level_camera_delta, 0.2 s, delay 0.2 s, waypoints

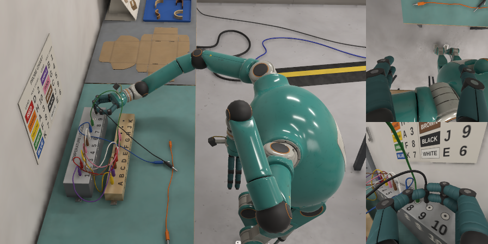R -377 1304 1462, -82 1 -58, -58 0 82, 3, tips 0 -12 130, 12 8 131, -12 9 131. L 162 1099 958, 0 100 0, 4 0 100, 126, tips 0 75 145, 12 -74 147, -12 -74 147. Base. Camera 1449, 0 69 73, 100 0 0

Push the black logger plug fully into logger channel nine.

R491505495500501500497t500518486i500486490m500485490 L500500500500500500500 B500500500
